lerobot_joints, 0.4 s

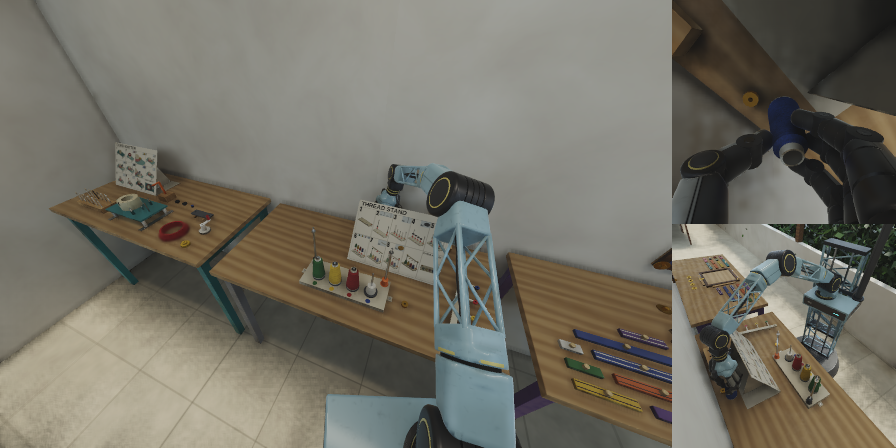R joints 12 60 21 57 -11 59 -112, 967 -3 94, 10 14 -98, -43 90 9, 36, tips 0 -24 175, 30 16 176, 0 35 180, -30 16 175. Torso joints 488. Base. Camera 25 206 828, 77 3 -64, 3 -100 0
{"j1.pos": 12.3, "j2.pos": 60.1, "j3.pos": 21.1, "j4.pos": 57.4, "j5.pos": -11.2, "j6.pos": 59.3, "j7.pos": -112.1, "grip.pos": 24, "thumb_x.pos": 0.0, "thumb_y.pos": -24.4, "thumb_z.pos": 174.6, "index_x.pos": 30.3, "index_y.pos": 16.4, "index_z.pos": 175.5, "middle_x.pos": 0.0, "middle_y.pos": 35.0, "middle_z.pos": 180.0, "ring_x.pos": -30.3, "ring_y.pos": 15.6, "ring_z.pos": 175.4, "t1.pos": 487.7, "forward.pos": 0.0, "left.pos": 0.0, "turn_left.pos": 0.0}

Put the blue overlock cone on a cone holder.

{"j1.pos": 14.0, "j2.pos": 60.5, "j3.pos": 23.4, "j4.pos": 54.2, "j5.pos": -12.1, "j6.pos": 67.6, "j7.pos": -121.5, "grip.pos": 15, "thumb_x.pos": 0.0, "thumb_y.pos": -25.4, "thumb_z.pos": 175.3, "index_x.pos": 30.3, "index_y.pos": 22.4, "index_z.pos": 177.7, "middle_x.pos": 0.0, "middle_y.pos": 21.5, "middle_z.pos": 177.0, "ring_x.pos": -30.3, "ring_y.pos": 22.1, "ring_z.pos": 177.7, "t1.pos": 487.7, "forward.pos": 0.0, "left.pos": 0.0, "turn_left.pos": 0.0}
